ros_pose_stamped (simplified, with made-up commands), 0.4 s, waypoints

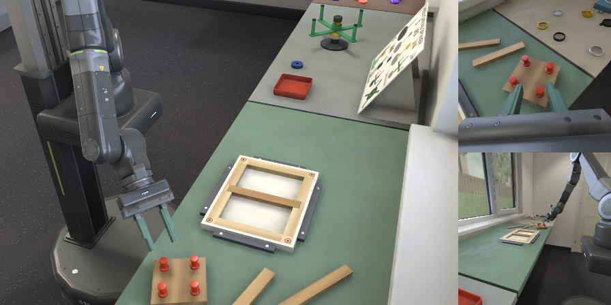R 469 -444 90, 60 -48 -64, -62 -78 0, 40. Base. Camera 858 -1033 856, -29 74 -61, 93 36 -1
pose: {position: {x: 0.4693, y: -0.4445, z: 0.0899}, orientation: {x: 0.855, y: -0.299, z: 0.401, w: 0.139}}
gripper: {position: 0.0397}
base: {forward: 0.0000, left: 0.0000, turn_left: 0.000}

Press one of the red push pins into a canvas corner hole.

pose: {position: {x: 0.4656, y: -0.4535, z: 0.0882}, orientation: {x: 0.854, y: -0.302, z: 0.400, w: 0.141}}
base: {forward: -0.0001, left: 0.0000, turn_left: 0.000}
